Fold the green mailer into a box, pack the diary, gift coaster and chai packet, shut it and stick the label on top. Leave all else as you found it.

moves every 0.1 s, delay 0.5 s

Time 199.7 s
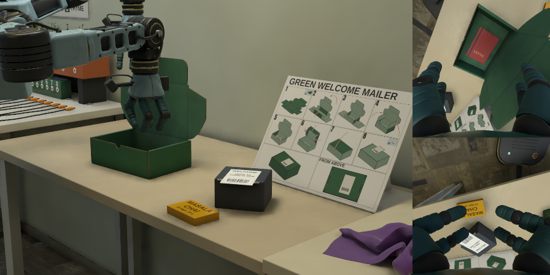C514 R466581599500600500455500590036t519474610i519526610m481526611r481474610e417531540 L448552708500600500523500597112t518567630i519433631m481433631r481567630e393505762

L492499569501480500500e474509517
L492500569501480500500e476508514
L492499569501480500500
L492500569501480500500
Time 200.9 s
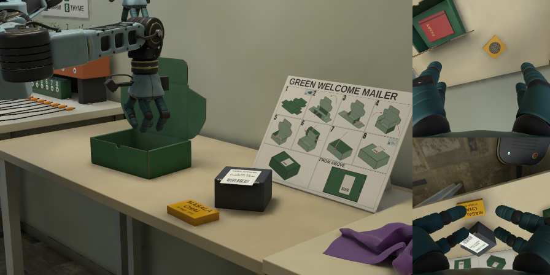C514 R466581599500600500455500590036t519474610i519526610m481526611r481474610e417531540 L442539771500600499454501589112t518567630i519433631m481433631r481567630e369508776

L498568502501480500500
L499568500501480499500e500519503
L499568500501480499500e502516501
Re502500501 L499569499500480499500
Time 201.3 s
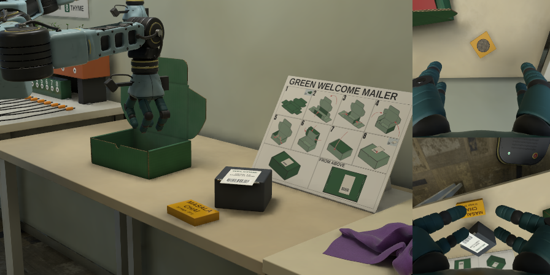C514 R465581599500600500455500589036t519474610i519526610m481526611r481474610e417530539 L441556787500600499432500573112t518567630i519433631m481433631r481567630e366515779

L498568499500480499500
L498564499500480499500
L498546499500486499500
hold
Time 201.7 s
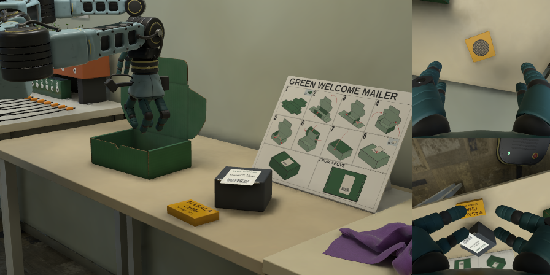C514 R466581599500600500455500590036t519474610i519526610m481526611r481474610e417530539 L441576789499600500418499557112t518567630i519433631m481433631r481567630e365520780

L499507499
hold
hold
hold
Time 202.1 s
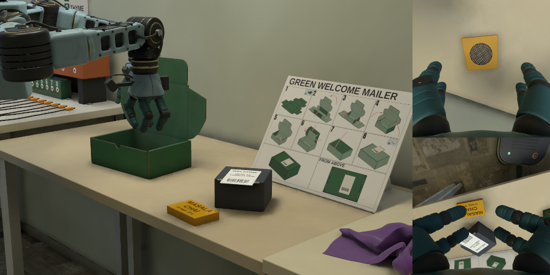C514 R466581599500600500455500589036t519474610i519526610m481526611r481474610e417531540 L441600788499600500407499536112t518567630i519433631m481433631r481567630e367526780

hold
L499516500t500504497i500496497m500496497r500504497
L499532500500499500500
L499543500t500504498r500504498
